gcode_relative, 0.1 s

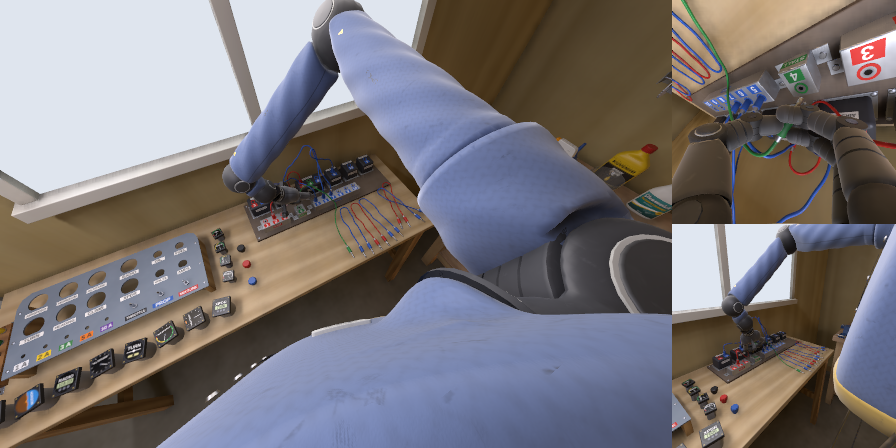R 762 -137 106, 38 -48 -79, 49 83 -26, 0, tips 0 -12 159, 15 0 158, -15 14 161. Base. Head -24 57. Camera 123 -32 864, 50 -22 -84, -40 -92 0

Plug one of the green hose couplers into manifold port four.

G91 G1 X0.5 Y-1.5 Z-5.6
